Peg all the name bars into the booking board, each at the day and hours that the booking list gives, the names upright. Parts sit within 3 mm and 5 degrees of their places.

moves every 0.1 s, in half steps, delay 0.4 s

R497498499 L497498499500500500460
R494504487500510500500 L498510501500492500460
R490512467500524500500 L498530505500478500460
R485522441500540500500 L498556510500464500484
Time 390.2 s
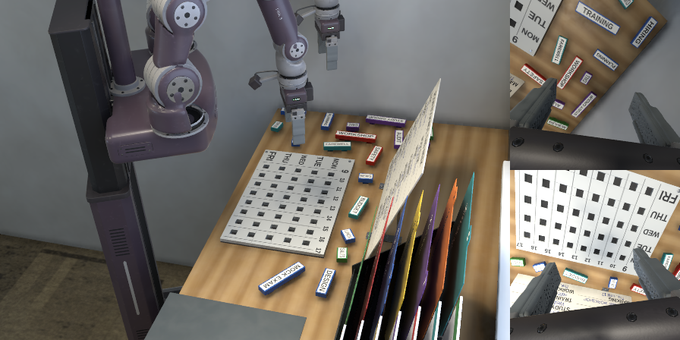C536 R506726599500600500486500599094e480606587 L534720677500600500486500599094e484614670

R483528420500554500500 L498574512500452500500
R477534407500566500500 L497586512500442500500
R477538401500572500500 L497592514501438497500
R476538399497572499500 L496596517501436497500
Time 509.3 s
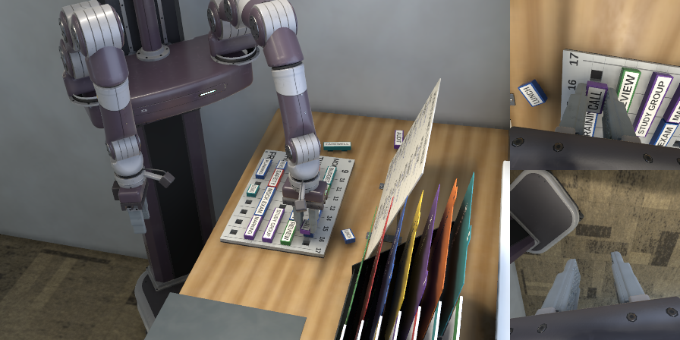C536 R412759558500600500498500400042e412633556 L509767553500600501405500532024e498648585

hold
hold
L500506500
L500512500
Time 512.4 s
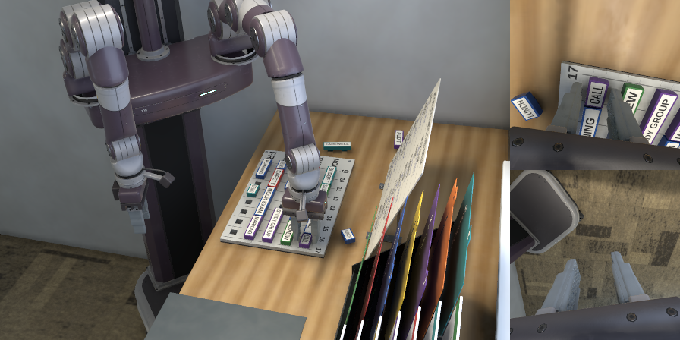C536 R412759558500600500498500400042e412633556 L510771551500600500404500529035e497653584

L554508509500462500500
L526504504499480498500
hold
L498498501
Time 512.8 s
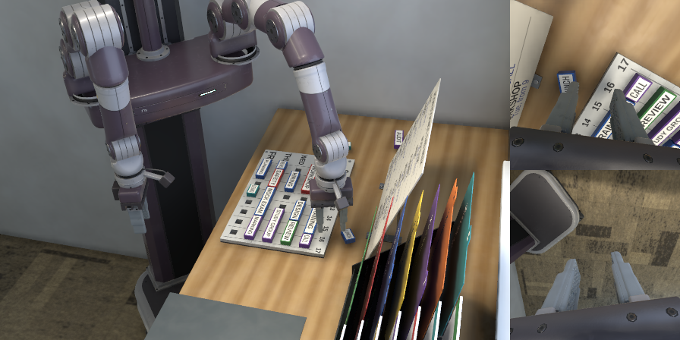C536 R412759558500600500498500400042e412633556 L527767553500600500400500495042e508652588

hold
L499504503
L499522503
L501538502
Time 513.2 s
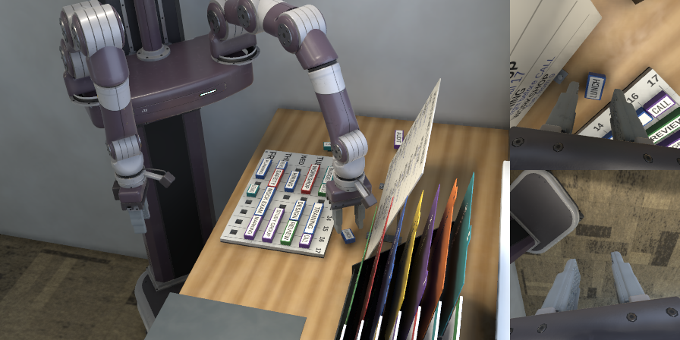C536 R412759558500600500498500400042e412633556 L535768554500600500403500477042e512655590

L500536500
L498524501
L499510503
hold
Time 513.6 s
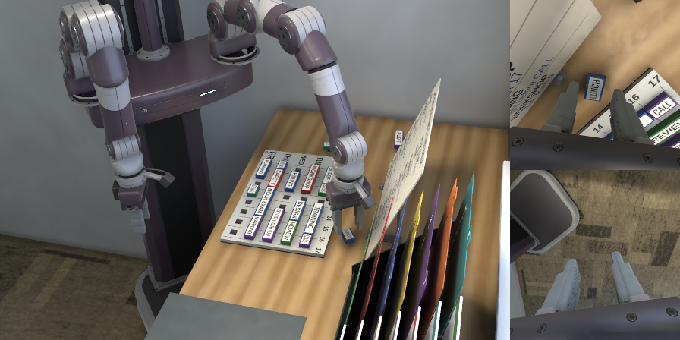C536 R412759558500600500498500400042e412633556 L535770554500600500403500477042e512657590

hold
L498498501500500500460
L498498501500500500460
L498498501500500500469
